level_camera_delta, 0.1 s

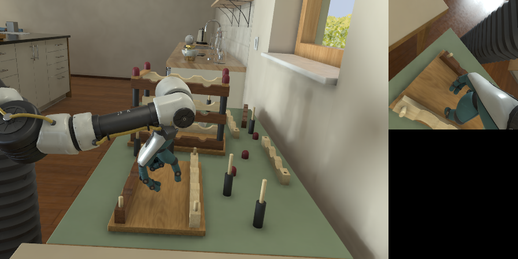R -43 372 691, 44 88 18, -90 44 4, 39, tips 14 20 124, 24 74 125, 7 74 125, -10 40 66, -22 39 59. Base. Camera 455, 2 32 95, 100 -7 0

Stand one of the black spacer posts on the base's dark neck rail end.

R493497523504520506501t500499500i500501500m500500500r500500500l500500500 B500500500
